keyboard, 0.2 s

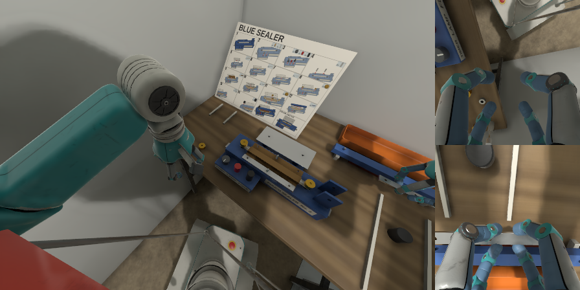R 503 385 124, -4 100 3, -17 -3 99, 24, tips 0 -18 122, 18 0 122, 0 19 123, -19 0 122. L -91 333 176, -1 100 0, -11 0 -99, 48, tips 0 31 123, 31 0 123, 0 -31 123, -31 0 123. Base. Head 20 55. Camera 455, 0 82 57, 100 0 0

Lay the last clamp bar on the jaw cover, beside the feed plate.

R> a11 r6 w19 q1 x15
